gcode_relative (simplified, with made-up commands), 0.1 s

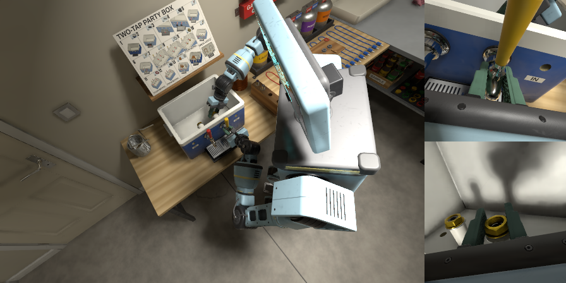R 468 -234 148, 36 36 -86, -60 -61 -51, 30. L 363 -144 163, 69 -63 -36, -68 -73 -1, 23. Base. Camera 175 386 1079, 24 -42 -87, -96 -22 -16

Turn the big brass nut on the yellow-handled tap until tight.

T1 G91 G1 X-0.5 Y-0.2 Z-0.6 A-2.4 B2.2 C0.0 S1.0
T2 G91 G1 X0.0 Y0.0 Z0.0 A0.0 B0.0 C0.0 S0.0
